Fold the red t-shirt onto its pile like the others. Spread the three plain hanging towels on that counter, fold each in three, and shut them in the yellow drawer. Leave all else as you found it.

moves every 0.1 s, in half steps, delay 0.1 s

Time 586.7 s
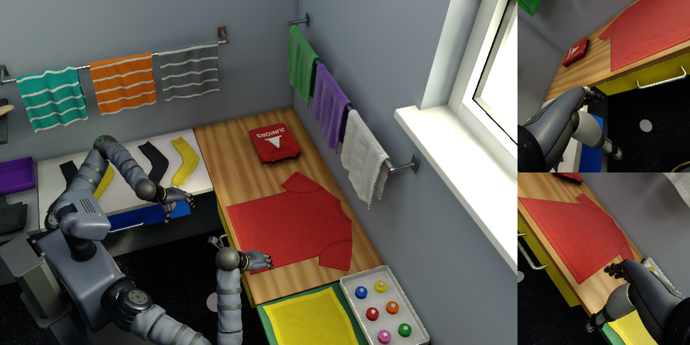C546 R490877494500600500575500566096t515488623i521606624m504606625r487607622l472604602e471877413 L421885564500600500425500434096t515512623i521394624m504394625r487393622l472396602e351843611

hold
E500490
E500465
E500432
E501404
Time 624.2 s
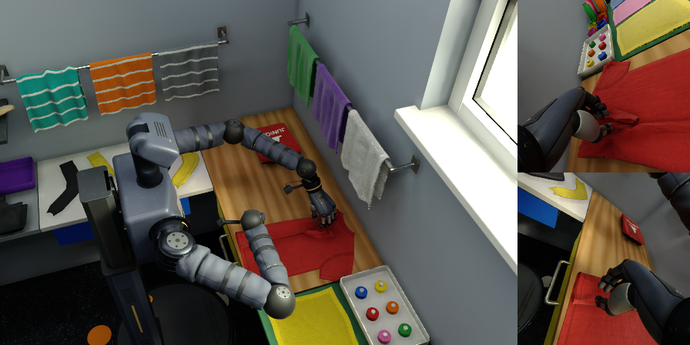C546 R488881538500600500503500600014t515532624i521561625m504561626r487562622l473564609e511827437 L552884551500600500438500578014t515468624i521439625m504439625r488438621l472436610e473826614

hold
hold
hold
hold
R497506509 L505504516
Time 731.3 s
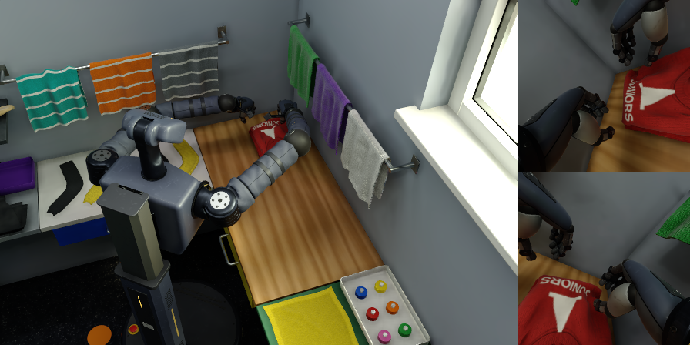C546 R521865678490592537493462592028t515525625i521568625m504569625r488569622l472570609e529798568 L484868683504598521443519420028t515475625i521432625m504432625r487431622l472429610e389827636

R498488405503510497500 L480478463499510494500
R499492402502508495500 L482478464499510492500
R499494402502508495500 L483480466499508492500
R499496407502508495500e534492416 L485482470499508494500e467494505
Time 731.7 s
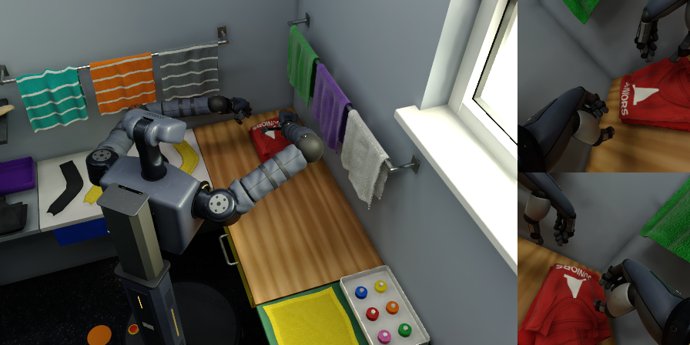C546 R521862657496591540499459591028t515525625i521568625m504569625r488569622l472570609e537787551 L480863675512597520439523424028t515475625i521432625m504432625r487431622l472429610e379828639

R502498412503506497500e537512414 L486482473500508496500
R502500423501506497500e532518421 L488484477500506496500
R501500436499504498500e522518434 L490488481500504496500
R499500463499502498500 L493496490
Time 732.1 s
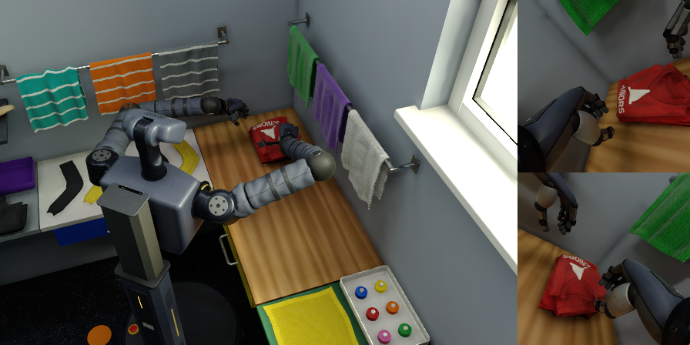C546 R522861638501590543503457590028t515525625i521568625m504569625r488569622l472570609e544788532 L477859669517597520436526428028t515475625i521432625m504432625r487431622l472429610e373827640

hold
hold
L500500500
hold
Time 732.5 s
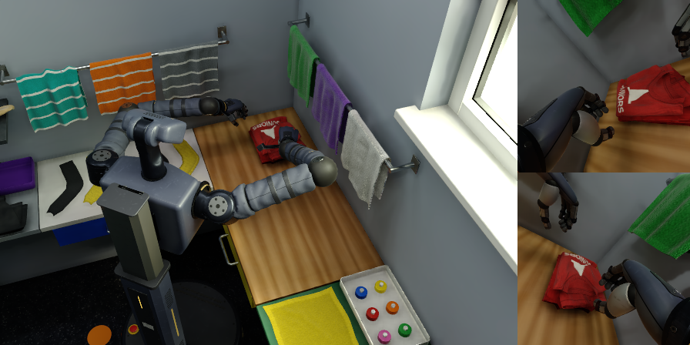C546 R522861635502591542503458591028t515525625i521568625m504569625r488569622l472570609e546790527 L477859668517597519436526428028t515475625i521432625m504432625r487431622l472429610e371827640

hold
hold
R502500499 L498498501
hold
L500498500
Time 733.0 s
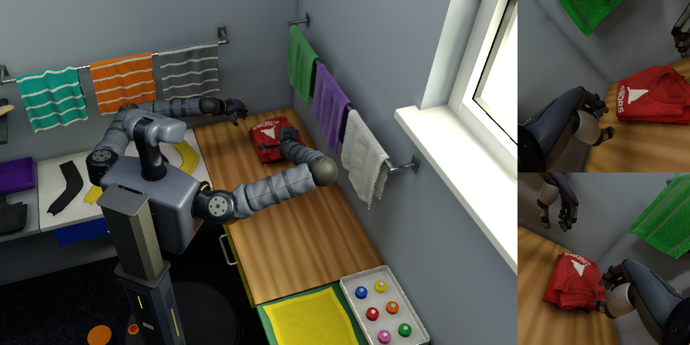C546 R522861635502591542503458591028t515525625i521568625m504569625r488569622l472570609e546790527 L476859668517597519436526428028t515475625i521432625m504432625r487431622l472429610e371827640

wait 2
Lt504498500i500496501m500499500
Lt527486497i501477500m500487504r500495501l500499500
Lt546466485i503448490m499458503r498473502l497489499
Lt545449469i504443480m500431487r497454496l493476496
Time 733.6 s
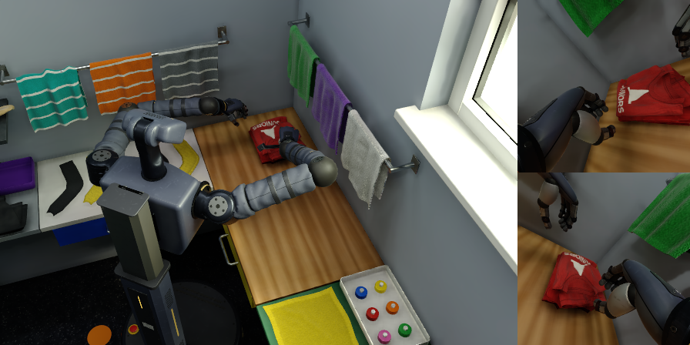C546 R522861635502591542503458591028t515525625i521568625m504569625r488569622l472570609e546790527 L476858668517597519436526428031t525472625i521424626m504428627r487430622l472429610e371827640

Lt520442458i504457477m501437476r496443483l490459484
Lt495453463m501462476r497454476l492465481
Lt485473480i501491492m500485487l496477483
Lt489491495i501493493m500494494r500489489l498489490
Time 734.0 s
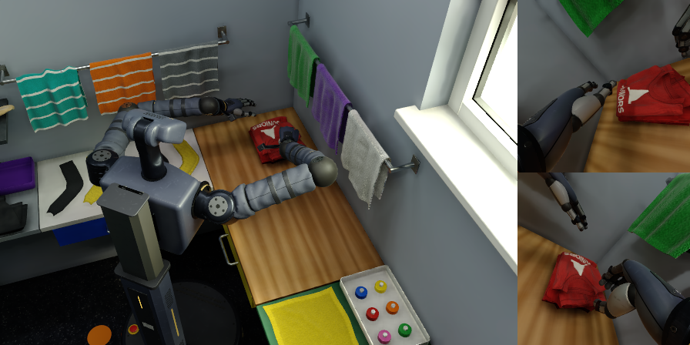C546 R522861635502591542503458591028t515525625i521568625m504569625r488569622l472570609e546790527 L477858668517597519436526428033t568407581i526364604m504353608r483367609l462389596e371827640

Lt494497499m500497497r500495495l499494494
R498498496502502499500 L513508499501502497500
R496496486508506499500 L532520499505504496500l500500499
R495494478512510497500e519544464 L551532498506506493500l500501500
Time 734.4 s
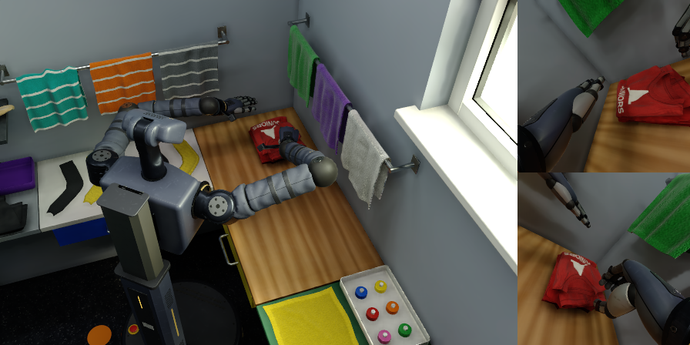C546 R522861635502590543503457590028t515525625i521568625m504569625r488569622l472570609e546790526 L478859668518596520436527428030t556396574i527357597m504347602r482355597l460378586e372827640

R496492471514512496500e519550457 L564538497508508492500l500501500
R497492467515512496500e516552456 L568542497509510490500l499498497
R491490465518514497500e512554458 L568546497511510489500
R491488463520516496500e509552461 L565548498512510486500
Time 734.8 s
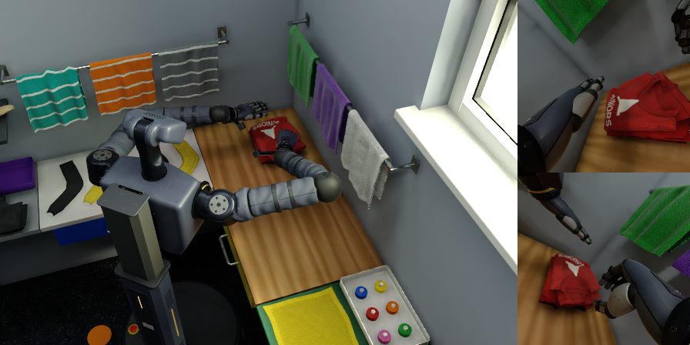C546 R521859629508585552510448585028t515525625i521568625m504569625r488569622l472570609e550800518 L491867668525594523433534434029t556396574i527357597m504346602r482355597l461381590e381833637

R492488460519516494500e505550465 L563550499513512486500l500497496
R492488460519516494500e503542471 L556548500512512488500
R492490460522518495500e502536480 L546546500511510489500
R492488460522518495500e501530487 L536540502509508490500
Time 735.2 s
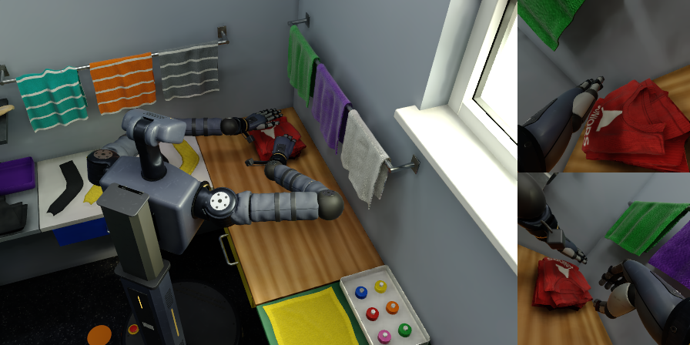C546 R520856621519576562517435574028t515525625i521568625m504569625r488569622l472570609e551811510 L505878668535589529431546443030t556396574i527357597m504346602r482355597l461379588e391842633

R491490463520516496500e501526491 L529536503
R490490467517514495500 L527532502503502497500
R493492468515514496500 L520528502503502497500
R493492475514510496500 L513522501501502497500
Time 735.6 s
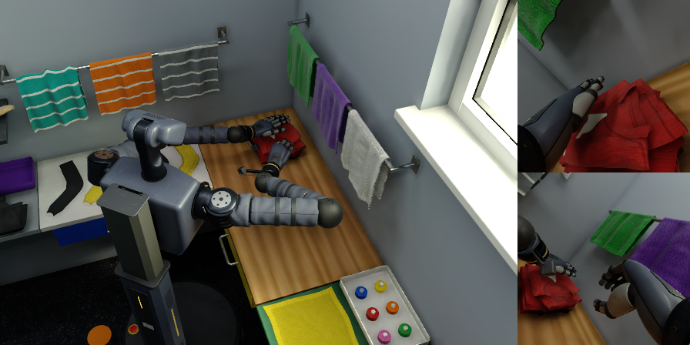C546 R518853613530565570523424561028t515525625i521568625m504569625r488569622l472570609e551817508 L513886668541586531431551448030t556396574i527357597m504346602r482355597l461379588e397848628

R496496485508506499500 L507518501501502497500
R499500494504504498500 L503514501501502497500
R499500498502502499500 L502506499
hold
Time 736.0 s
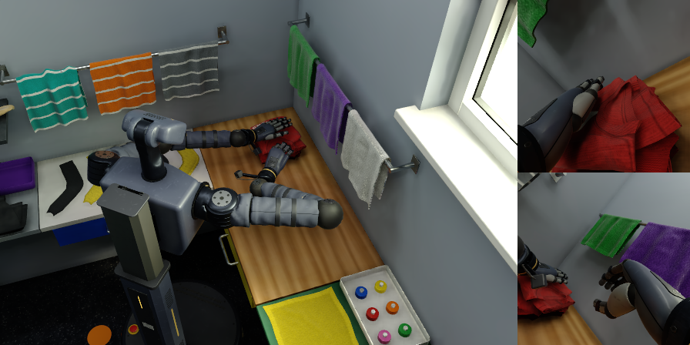C546 R518852609535559573525419553028t515525625i521568625m504569625r488569622l472570609e551818508 L515890668543585531431553450030t556396574i527357597m504346602r482355597l461379588e400851626

hold
hold
L498502501
L498506501
L500510500
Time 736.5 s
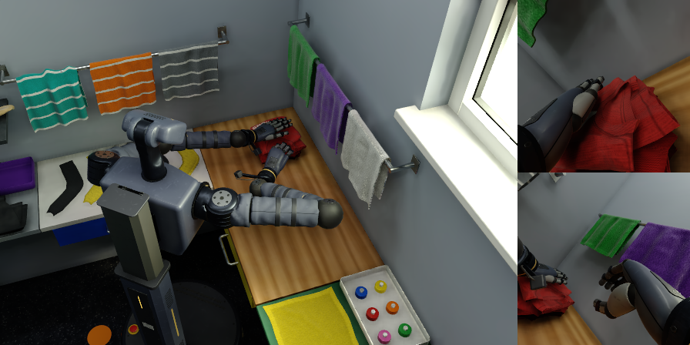C546 R518852609535559573526419553028t515525625i521568625m504569625r488569622l472570609e551818509 L515890668543585531431553450030t556396574i527357597m504346602r482355597l461379588e400851625

L500512500
L500512500
L500510500
L500510500
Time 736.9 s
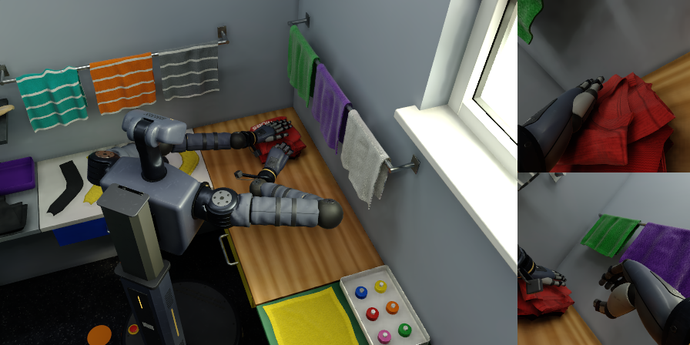C546 R518852609535559573526419553028t515525625i521568625m504569625r488569622l472570609e551818509 L515893668543585531431553450029t556396574i527357597m504346602r482355597l461379588e400852624

L498510501e503498497
L498510501
L500510500
L500514500
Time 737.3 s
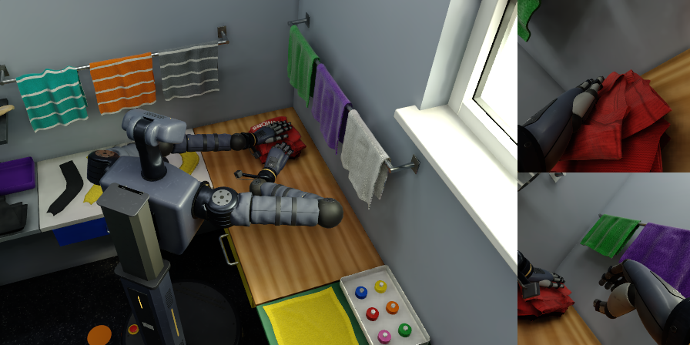C546 R518852609535559573525419553028t515525625i521568625m504569625r488569622l472570609e551818509 L515895668543585531431553450030t556396574i527357597m504346602r482355597l461379588e401853624

L500510500
L500510500
L500510500
L500510500
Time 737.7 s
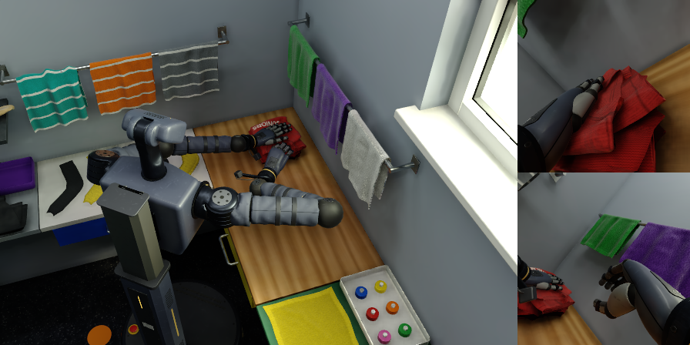C546 R518852609535559573525419553028t515525625i521568625m504569625r488569622l472570609e551818509 L515898668543585531431553450029t556396574i527357597m504346602r482355597l461379588e401854622

L500512500
L498512501e502498499
hold
L498504501
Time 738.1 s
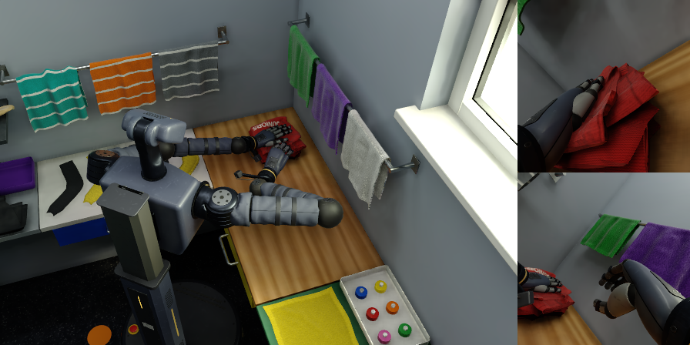C546 R518852609535559573525419553028t515525625i521568625m504569625r488569622l472570609e551818509 L515900668543585531431553450030t556396574i527357597m504346602r482355597l461379588e402855622

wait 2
Ll499497496
Lt500500501l499497495
Ll499500499
L498496501l500501500
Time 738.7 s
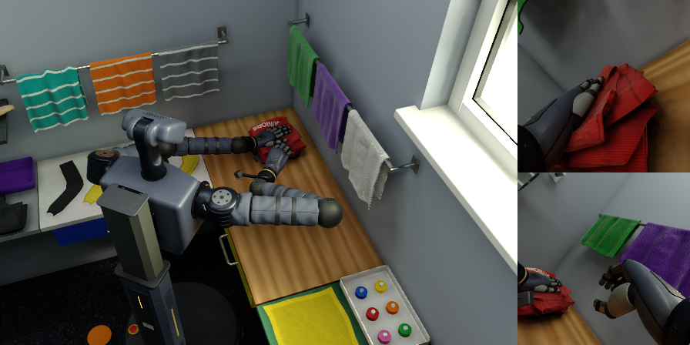C546 R518852609535559573525419553028t515525625i521568625m504569625r488569622l472570609e551818509 L515900668543585531431553450030t556396574i527357597m504346602r482355597l461378587e402854622

L499486503t501500500l500501501
L499474503t501500500l499497495
L498466501t501500500l499496495
L497460499t499499500
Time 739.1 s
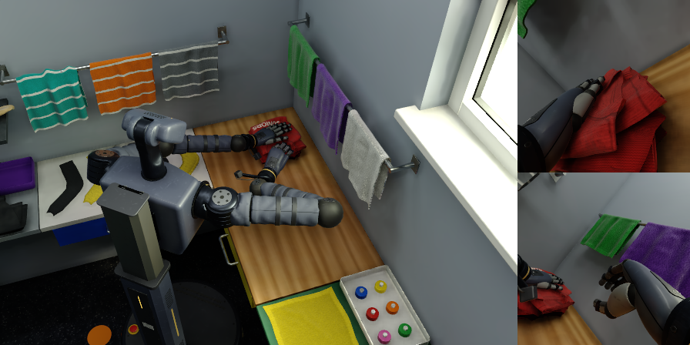C546 R518852609535559573525419553028t515525625i521568625m504569625r488569622l472570609e551818509 L515896669543585531431553450030t557397575i527357597m504346602r482355597l461380589e401853623

L497454499
L496450500503500497500
L491448499505502491500
L480444498510504487500e458500518
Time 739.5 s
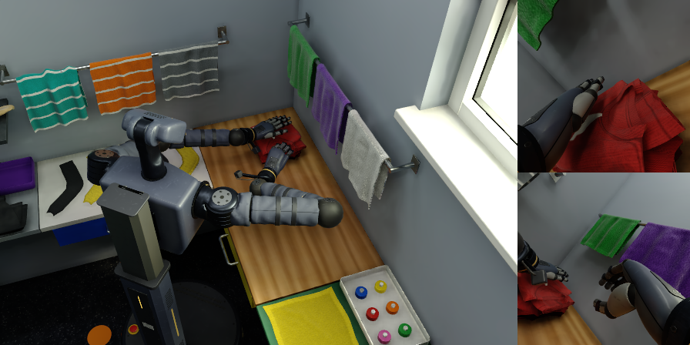C546 R518852609535559573525419553028t515525625i521568625m504569625r488569622l472570609e551818509 L514886668545583532432555451030t555396574i527357597m504346602r482355597l460380589e398849627

L465442495513504484500e445508519
L454440494512502482500
L447442492511502485500
L445446493509502485500
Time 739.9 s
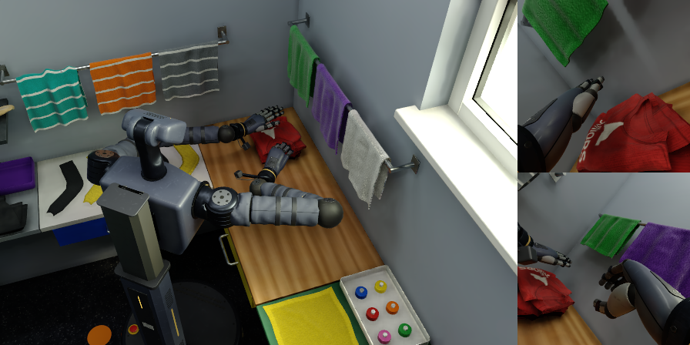C546 R518852609535559573525419553028t515525625i521568625m504569625r488569622l472570609e551818509 L506872667555574538439567458030t555396574i527357597m504346602r482355597l460380588e387851630

L447450492510504487500
L451456493508504488500
L456462495507502491500
L472478497504500494500e468498503
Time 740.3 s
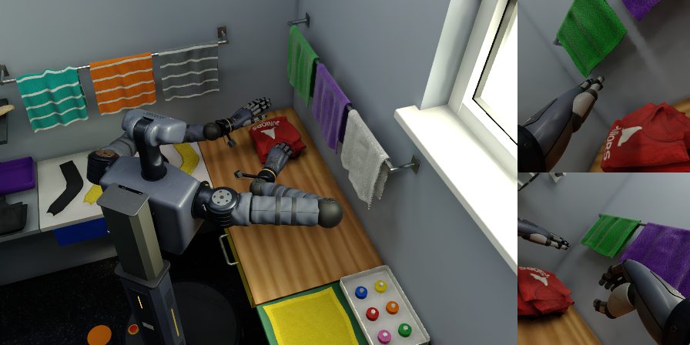C546 R518852609535559573525419553028t515525625i521568625m504569625r488569622l472570609e551818509 L495861666563566542445575464030t555396574i527357597m504346602r482355597l460380588e372853632

L490492498
hold
hold
hold
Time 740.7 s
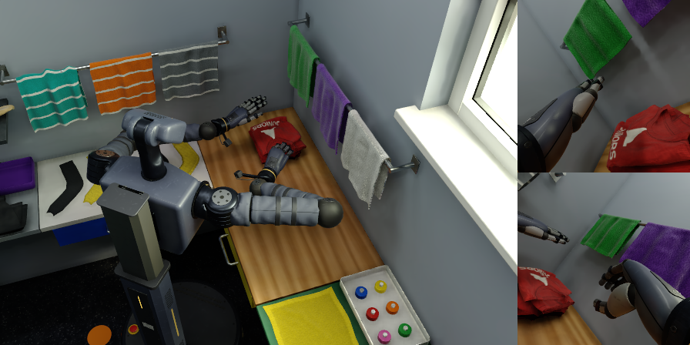C546 R518852609535559573526419553028t515525625i521568625m504569625r488569622l472570609e551818509 L493859666564564543446577465030t555396574i527357597m504346602r482355597l460380588e368853632

hold
L500500500
L501502502
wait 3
Lt501501500i500501501l500500499
Lt516514508i498507508m500505504r500502502
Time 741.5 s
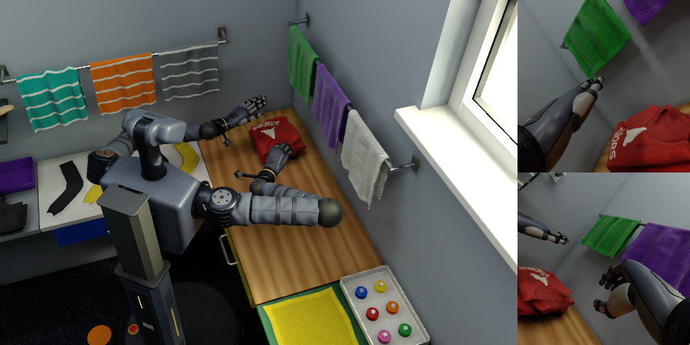C546 R518852609535559573525419553028t515525625i521568625m504569625r488569622l472570609e551818509 L493859666564564542446577465030t555396574i527357597m504346602r482355597l460380588e369853632

Lt523542526i497517516m500516513r501509509l501499499
Lt506570542i496525520m500530519r503518515l504503504
Lt465587541i496525516m500534515r504525517l507507507
Lt444575524i498517510m500528510r503523512l509513510
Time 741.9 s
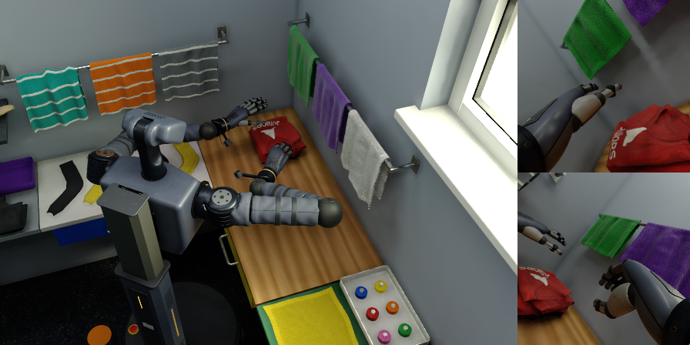C546 R518852609535559573525419553028t515525625i521568625m504569625r488569622l472570609e551818509 L493860666564564542446577465052t577436600i524373613m504364616r484365607l463382591e369853632

Lt456546506i499512506m500516504r502518508
Lt479522497r501511505l503505504
Lt488508498
R498500501 L498500501
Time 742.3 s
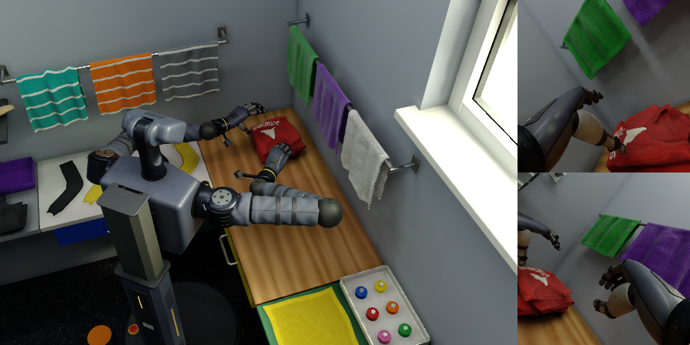C546 R518852609535559573525419553028t515525625i521568625m504569625r488569622l472570609e551818509 L493860666564564542446577465096t523510624i521394624m504393625r487391621l471397603e369853632

R497500503 L494500502r500501500 B500500498
R496500506500498500500 L491500504 B500500494
R494500507 L491498504500498500500 B500500490
R492500508500498500500 L489498505 B500500486
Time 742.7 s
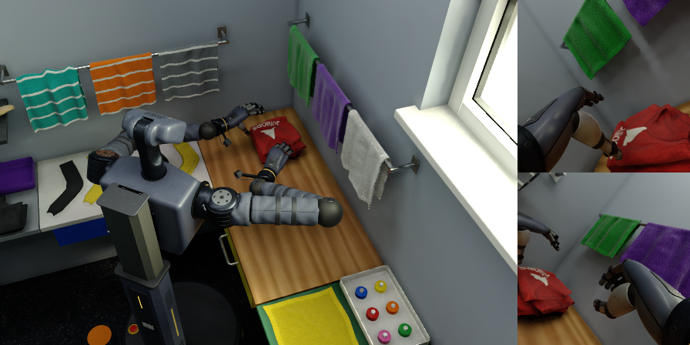C546 R518852609535559573526419553028t515525625i521568625m504569625r488569622l472570609e551818509 L493860666564564542446577465096t515512623i521396625m504393625r487393622l471396602e368853632

R490500511500496500500 L484500509500496500500 B500500484
R486498517500494500500 L478500515500494500500 B500500482
R483498521500494500500 L470500516500494500500 B500500480
R479500526500494500500 L465500520500494500500 B500500479
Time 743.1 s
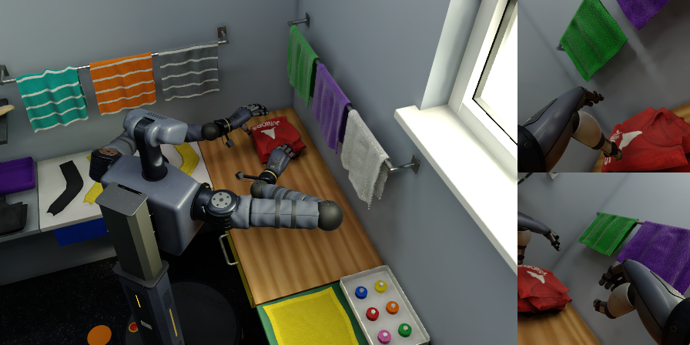C546 R520852607537559572527419553028t515525625i521568625m504569625r488569622l472570609e551818506 L496859664565564541446577466096t515513623i521396625m504393625r487393622l472396602e371853634

R478500527500492500500 L464500521500492500500 B500500479
R477500528500492500500 L462500523500492500500 B500500479
R477500529500492500500 L460500522500492500500e467496502 B500500479
R477500527500492500500 L460500523500492500500e467494503 B500500480
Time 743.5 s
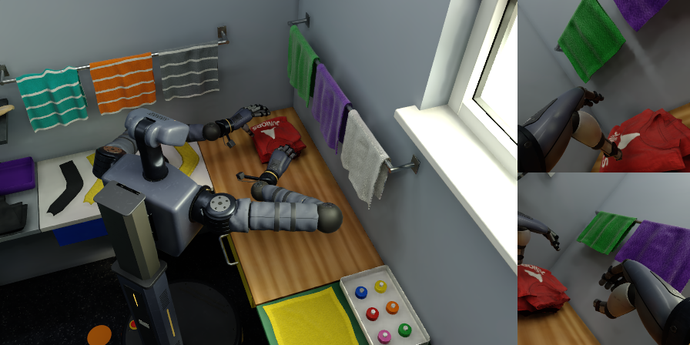C546 R521852605538559571527419552028t515525625i521568625m504569625r488569622l472570609e550818504 L498859663565564540445577467096t515513623i521396625m504393625r487393622l472396602e372854637

R477500528500492500500 L461500521500492500500e469496502 B500500483
R477500528500494500500 L463500520500494500500 B500500485
R478498526500494500500 L467500519500494500500 B500500488
R483500521500494500500 L472500516500494500500 B500500491
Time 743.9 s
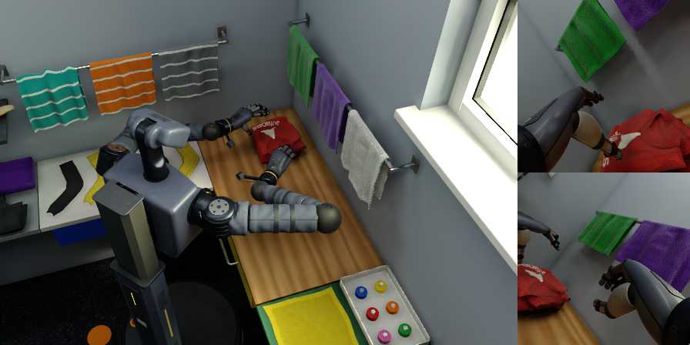C546 R520852606537559571527419552028t515525625i521568625m504569625r488569622l472570609e549818504 L497859663565564540445577466096t515513623i521396625m504393625r487393622l472396602e371853640

R487500516500494500500 L477500513500494500500 B500500495
R490500514e501492519 L481500511
R489498512500496500500 L482500510500498500500 B500500499
R491500511 L485500510500498500500 B500500498
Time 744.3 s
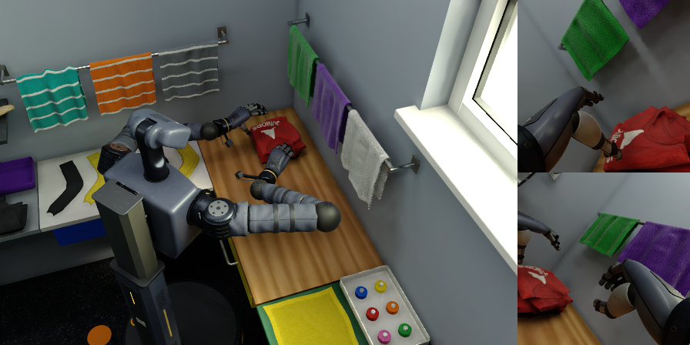C546 R519852608536559572526419553028t515525625i521568625m504569625r488569622l472570609e549817506 L494859665564564542446577465096t515513623i521396625m504393625r487393622l472396602e369853640

R493500507 L490500507500498500500 B500500496
R496500505500498500500 L492500503500498500500 B500500494
R496500505 L492500503 B500500492
R495500506500498500500 L489500505500498500500 B500500491
